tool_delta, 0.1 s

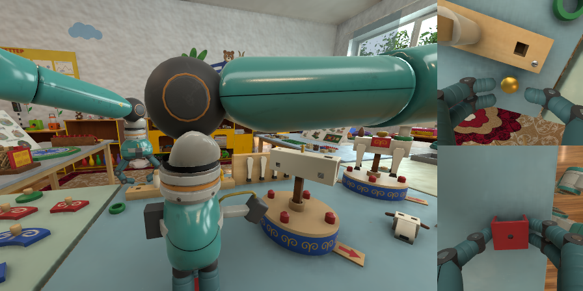R -28 224 147, 0 100 0, 22 0 -98, 47, tips 0 -32 145, 12 31 147, -12 32 146. L -258 226 480, 1 100 0, -88 1 -47, 34, tips 0 26 129, 12 -25 131, -12 -25 131. Base. Head 6 12. Camera 250, 0 21 98, 100 0 0

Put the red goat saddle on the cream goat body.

R500500500500500500481t500517495i500487497m500487497 L500500500500500500501t500501500i500500500m500500500 B500500500
